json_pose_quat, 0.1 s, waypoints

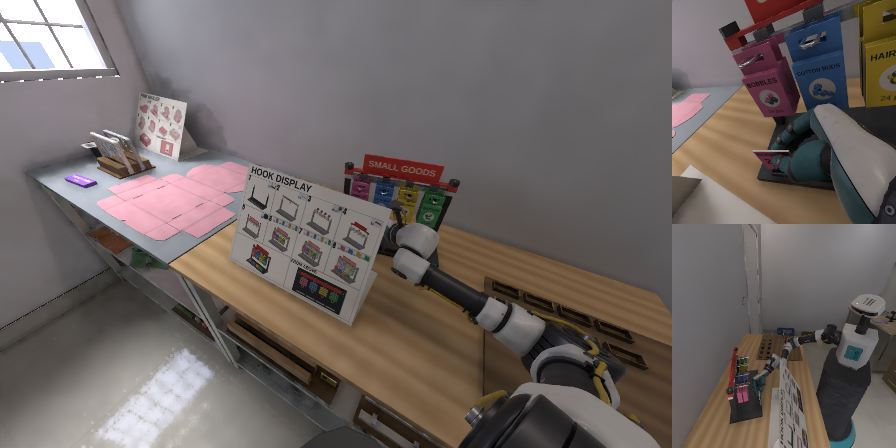R 555 -415 87, 64 56 -53, 66 -75 -1, 0, tips 15 41 124, 24 54 125, 6 54 125, -10 42 56, -22 42 51. Base. Head -31 33. Camera 126 -51 539, 65 -43 -62, -51 -86 6
{"arm": {"position": [0.555, -0.415, 0.087], "rotation": [0.172, -0.820, -0.306, -0.452], "gripper": 0.000, "thumb": [0.015, 0.041, 0.124], "index": [0.024, 0.054, 0.125], "middle": [0.006, 0.054, 0.125], "ring": [-0.010, 0.042, 0.056], "little": [-0.022, 0.042, 0.051]}, "base": [0.000, 0.000, 0.000], "head": [-0.538, 0.568]}

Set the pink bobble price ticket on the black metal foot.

{"arm": {"position": [0.559, -0.417, 0.073], "rotation": [0.153, -0.817, -0.311, -0.461], "thumb": [0.016, 0.055, 0.119], "index": [0.022, 0.046, 0.123], "middle": [0.005, 0.048, 0.121], "ring": [-0.010, 0.041, 0.057], "little": [-0.021, 0.041, 0.051]}, "base": [0.000, 0.000, 0.001], "head": [-0.549, 0.574]}
